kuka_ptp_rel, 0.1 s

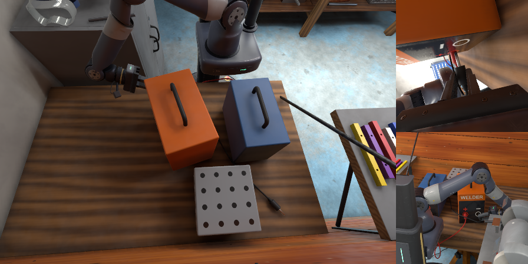R joints 74 71 65 23 107 -82, 240 -322 98, 12 91 -40, 10 -41 -91, 20. Torso joints 401. Base. Camera 752 -207 732, -40 7 -91, 11 99 3

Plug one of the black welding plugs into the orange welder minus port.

PTP_REL {A1 -0.22, A2 0.67, A3 -0.19, A4 0.14, A5 -0.49, A6 -0.04}
GRIP(0.4)
